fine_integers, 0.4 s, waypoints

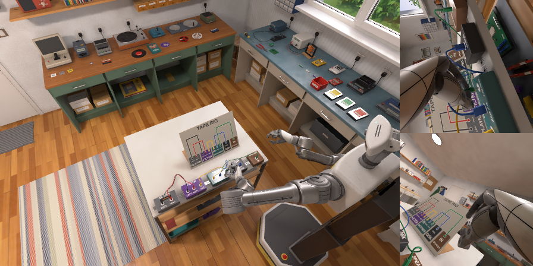R 525 51 202, 60 53 -59, 49 34 80, 14, tips 16 29 122, 17 73 124, 7 47 80, -11 44 71. L 535 383 65, 76 43 -49, -49 87 2, 0, tips 18 -39 122, 19 -60 124, 7 -49 67, -11 -47 60. Base. Camera 20 886 1408, 53 -31 -79, -52 -85 -2
52478,5052,20152,11165,22747,11839,1431,1619,2929,12202,1748,7283,12374,707,4678,8034,-1081,4374,7115,53524,38272,6470,-5175,20295,3261,0,1777,-3894,12204,1901,-6013,12400,722,-4918,6702,-1082,-4661,5977,0,0,0

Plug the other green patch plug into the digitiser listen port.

52512,5058,20128,11163,22747,11835,1430,1623,2990,12171,1812,7254,12393,705,4692,7969,-1080,4314,7057,53469,38231,6087,-5188,20290,3246,0,1977,-4641,11947,2102,-5212,11995,722,-4876,6750,-1080,-4641,6000,-2,4,0
